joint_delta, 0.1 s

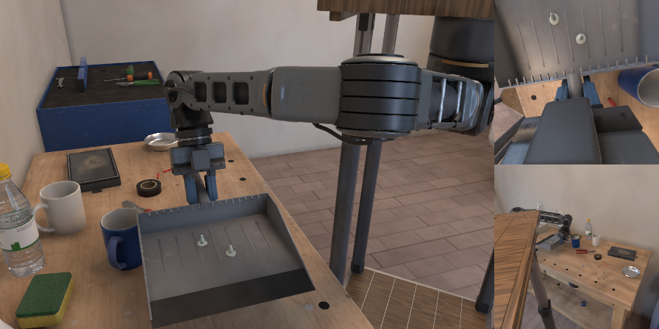R joints 9 105 97 102 86 99 26, 666 -388 987, 25 26 -93, 71 -70 0, 26. Torso joints 271. Camera 1210 -7 1401, -79 -42 -44, -47 88 0

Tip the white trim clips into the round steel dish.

R504512495501492511496474
